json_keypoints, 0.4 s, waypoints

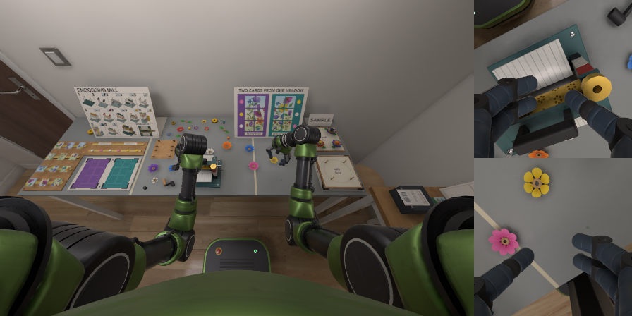R 525 -198 132, 0 0 -100, -55 -84 0, 38, tips 0 -28 146, 12 27 147, -12 28 147. L 472 211 142, 0 1 -100, 50 87 1, 27, tips 0 21 144, 12 -24 147, -12 -23 146. Base. Head 0 57. Camera 104 -1 800, 54 0 -84, 0 -100 0
{"right": {"points": [524.6, -197.6, 252.0, 540.8, -173.4, 132.0, 508.6, -222.2, 132.1], "thumb": [0.0, -28.1, 145.5], "index": [11.5, 27.5, 146.9], "middle": [-11.5, 27.5, 146.8]}, "left": {"points": [472.0, 210.3, 262.4, 484.2, 231.4, 142.6, 460.6, 190.6, 142.3], "thumb": [0.0, 20.6, 144.2], "index": [11.5, -23.9, 146.9], "middle": [-11.5, -23.5, 146.5]}, "base": [0.0, 0.0, 0.000], "head": [0.000, 1.000]}

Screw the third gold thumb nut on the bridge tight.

{"right": {"points": [524.2, -196.8, 252.4, 540.4, -172.7, 132.4, 508.3, -221.5, 132.4], "thumb": [0.0, -28.2, 145.5], "index": [11.5, 27.6, 146.9], "middle": [-11.5, 27.3, 147.1]}, "left": {"points": [452.0, 235.5, 261.3, 464.8, 257.8, 141.4, 439.3, 213.9, 141.3], "thumb": [0.0, 23.7, 144.9], "index": [11.5, -23.5, 146.9], "middle": [-11.5, -23.6, 146.4]}, "base": [-0.1, 0.0, 0.000]}
